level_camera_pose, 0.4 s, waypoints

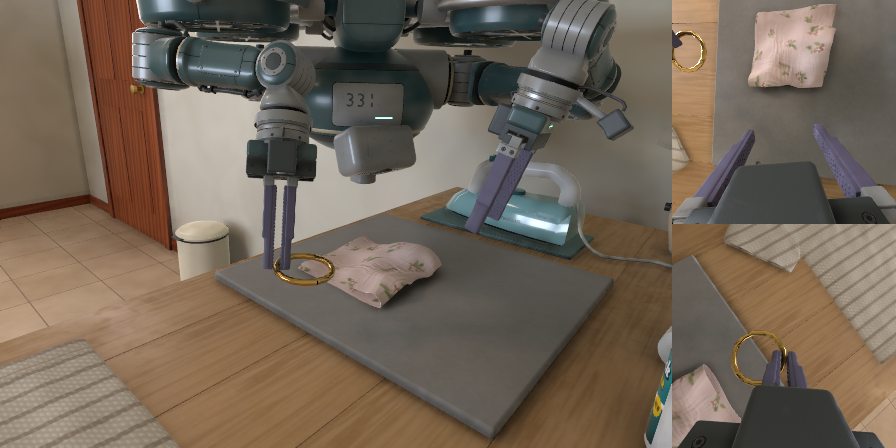R -65 215 480, -2 92 -39, -99 -7 -11, 8. L 197 173 535, -27 96 9, 57 8 82, 80. Camera 318, 1 33 94, 100 -2 0
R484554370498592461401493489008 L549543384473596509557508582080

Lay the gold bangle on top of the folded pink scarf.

R498557391518593469419497442006
